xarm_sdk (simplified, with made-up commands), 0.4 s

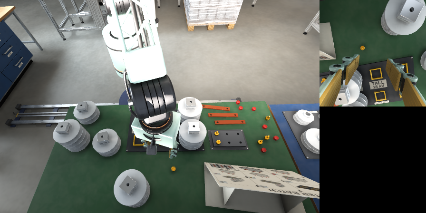R 859 -34 242, -1 1 -100, -62 -79 0, 74. Base. Camera 1078 -78 852, -56 14 -82, 32 94 -6
arm.set_servo_cartesian([859.4, -34.1, 241.9, -179.9, 0.8, -38.0])
arm.set_gripper_position(359)
base.move(0.0, 0.0, 0.0)

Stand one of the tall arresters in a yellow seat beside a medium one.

arm.set_servo_cartesian([898.9, -127.8, 243.5, -180.1, 0.2, -46.7])
base.move(0.0, 0.1, 0.0)
